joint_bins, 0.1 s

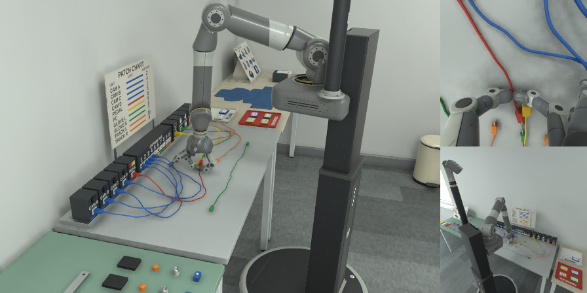R joints -31 64 -7 112 -13 2 29, 477 149 4, 9 -9 -99, 98 18 7, 0, tips 0 -13 158, 30 124 157, 0 9 160, -30 125 157. Torso joints 948. Base. Camera -402 1521 820, 45 -80 -40, -87 -50 1

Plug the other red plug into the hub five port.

123 127 125 132 132 121 132 0 128 129 128 128 128 128 128 127 127 128 128 128 128 128 128 128
